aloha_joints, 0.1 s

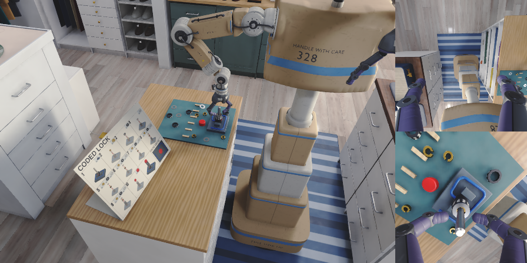R joints 9 82 -103 129 4 -48 -37, 14 -397 89, -1 -2 -100, -58 82 -1, 38, tips 0 -28 130, 0 26 131. L joints 155 -14 -146 65 -43 85 -97, 396 82 616, 1 0 -100, 0 -100 0, 126, tips 0 75 146, 0 -74 147. Torso joints 736. Base. Camera 1119 -258 1062, -69 -16 -70, -22 98 -1
[2.708, -0.243, -2.550, 1.132, -0.749, 1.482, -1.689, 1.00, 0.000, 0.075, 0.146, 0.000, -0.074, 0.147, 0.163, 1.439, -1.791, 2.253, 0.075, -0.833, -0.640, 0.30, 0.000, -0.028, 0.130, 0.000, 0.026, 0.131, 0.736, 0.000, 0.000, 0.000]

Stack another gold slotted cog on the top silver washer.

[2.708, -0.243, -2.550, 1.132, -0.749, 1.482, -1.689, 1.00, 0.000, 0.075, 0.146, 0.000, -0.074, 0.147, 0.208, 1.498, -1.753, 2.346, -0.050, -0.866, -0.520, 0.32, 0.000, -0.030, 0.130, 0.000, 0.028, 0.131, 0.737, 0.000, 0.000, 0.000]
